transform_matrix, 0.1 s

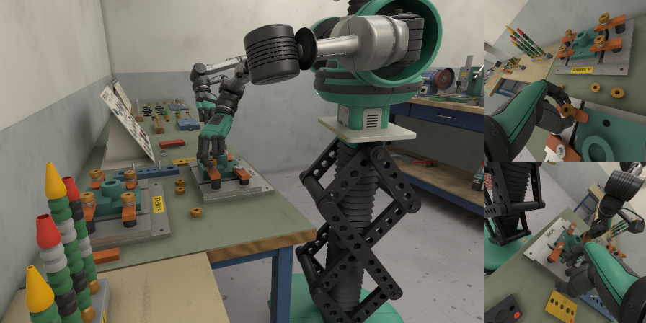R 441 -180 130, -1 1 -100, -35 94 1, 37, tips 15 21 124, 23 73 126, 6 73 125, -10 40 66, -22 39 60. L 438 78 97, 0 0 -100, -50 -87 0, 22, tips 15 -27 124, 24 -64 125, 6 -64 125, -10 -41 64, -21 -40 58. Base. Camera 389 890 381, -5 -94 -33, -100 5 -1
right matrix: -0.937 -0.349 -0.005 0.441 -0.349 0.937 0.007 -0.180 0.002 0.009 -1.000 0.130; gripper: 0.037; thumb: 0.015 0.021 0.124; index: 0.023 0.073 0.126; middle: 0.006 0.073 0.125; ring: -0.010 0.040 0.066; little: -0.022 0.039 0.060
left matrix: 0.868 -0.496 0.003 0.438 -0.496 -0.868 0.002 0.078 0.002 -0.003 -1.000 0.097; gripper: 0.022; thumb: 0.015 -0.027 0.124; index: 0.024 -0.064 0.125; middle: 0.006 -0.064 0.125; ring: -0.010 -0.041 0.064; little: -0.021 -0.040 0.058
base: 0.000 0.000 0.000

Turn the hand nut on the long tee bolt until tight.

right gripper: 0.038; little: -0.021 0.040 0.059
left matrix: 0.734 -0.679 0.003 0.438 -0.679 -0.734 0.001 0.079 0.002 -0.003 -1.000 0.098; gripper: 0.007; thumb: 0.017 -0.050 0.116; index: 0.022 -0.053 0.121; middle: 0.005 -0.052 0.120; ring: -0.010 -0.041 0.061; little: -0.020 -0.040 0.055
